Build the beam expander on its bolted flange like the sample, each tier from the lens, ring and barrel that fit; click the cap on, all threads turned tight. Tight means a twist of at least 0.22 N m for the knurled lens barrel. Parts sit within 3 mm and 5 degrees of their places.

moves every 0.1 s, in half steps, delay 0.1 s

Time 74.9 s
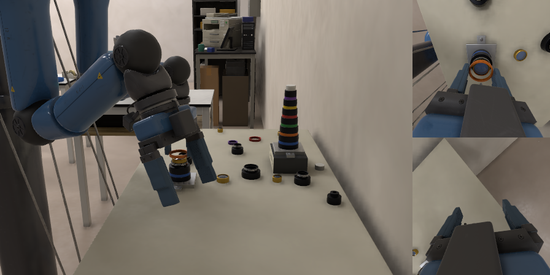C517 R491571407535591477445500417094e412555460 L477599532500600500597500475054e410554573

L500534500
L500530500
L500518500
L500512500
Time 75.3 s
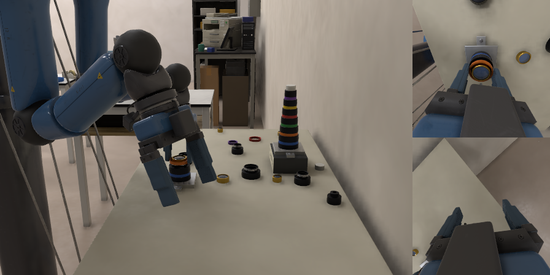C517 R491571407535591477445500417094e412555460 L477605532500600500597500475054e410554573

L500508500
hold
hold
L500502500500500500510
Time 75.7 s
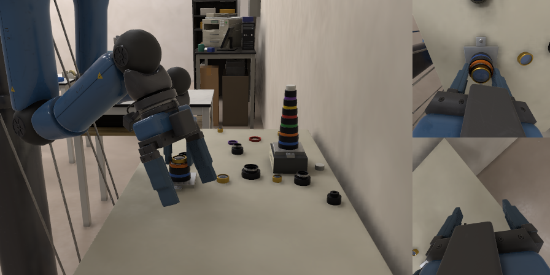C517 R491571407535591477445500417094e412555460 L477606532500600500597500475054e409554573

L500502500500500500508
hold
hold
hold
hold
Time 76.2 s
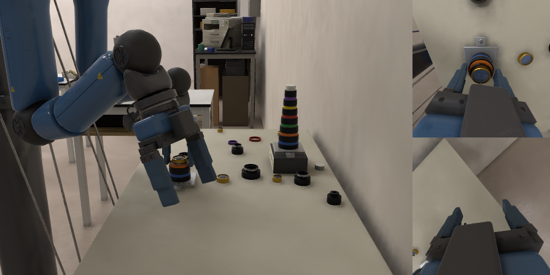C517 R491571407535591477445500417094e412555460 L477607532500600500597500475062e409554573

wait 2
L500482500500494500507
L504464501500488500500
L528460505500482500500
L555466510500476500500
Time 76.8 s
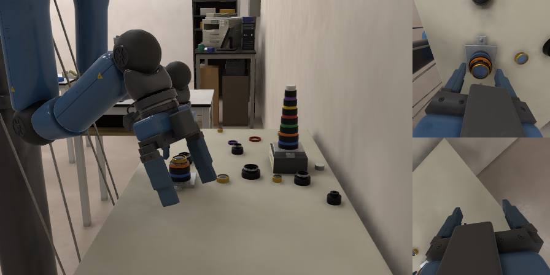C517 R491571407535591477445500417094e412555460 L480601532500600500599500483069e412555571

L581480515500474500500
L597494517502474501500
L603504519502474501500
L604512521500474500500
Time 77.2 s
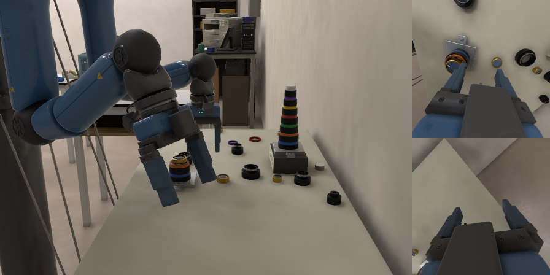C517 R491571407535591477445500417094e412555460 L500599535499600500600501504069e427555564

L600520520501474498500
L596526519501476498500
L585530516501478498500
L571532512501482498500
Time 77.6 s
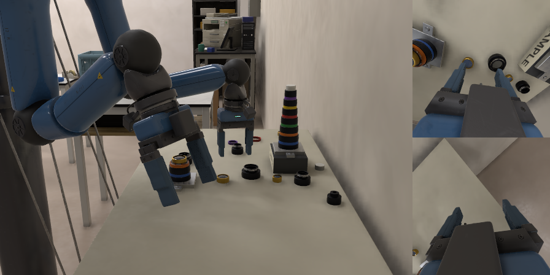C517 R491571407535591477445500417094e412555460 L521604539499600500597501522069e445552560

L547530508501490498500
L526524505501496498500
L510514501501498498500
L502504501
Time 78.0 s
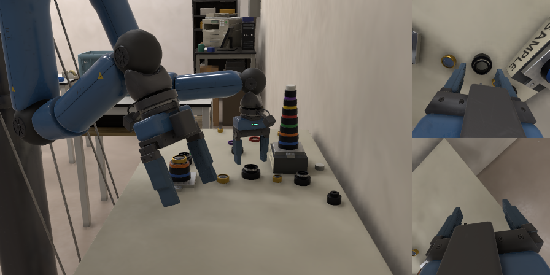C517 R492571407535591477445500417094e412555460 L529610541500600500596500528069e451550559

L500500500
hold
hold
hold
hold
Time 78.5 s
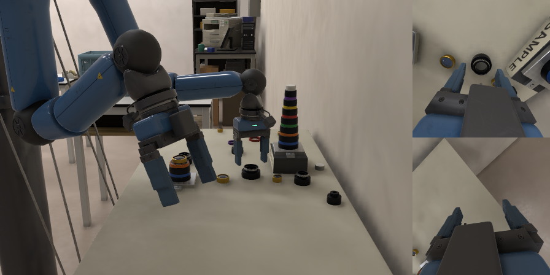C517 R491571407535591477445500417094e412555460 L529610541500600500596500528069e451550559

L500514500
L500530500
L500536500
L500534500
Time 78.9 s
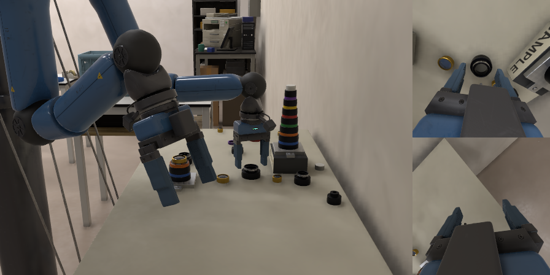C517 R491571407535591477445500417094e412555460 L529614541500600500596500528069e451550559

L500526500
L500516500
hold
hold
